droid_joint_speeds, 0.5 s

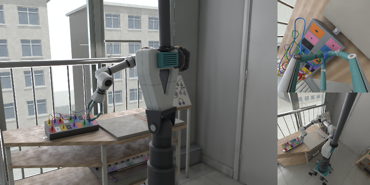R joints 97 30 -111 101 -115 55 85, 591 -9 90, 43 17 -89, -90 10 -42, 9, tips 0 -7 198, 16 10 199, -7 2 199. Torso joints 348. Base. Camera -628 870 533, 65 -74 -18, -75 -66 -1

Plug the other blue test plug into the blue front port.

[-0.05, 0.00, -0.01, -0.05, -0.03, -0.04, -0.02, 1.00, 0.000, 0.011, -0.005, -0.010, -0.008, -0.005, 0.012, -0.007, -0.006, 0.000, 0.000, 0.000, 0.000]
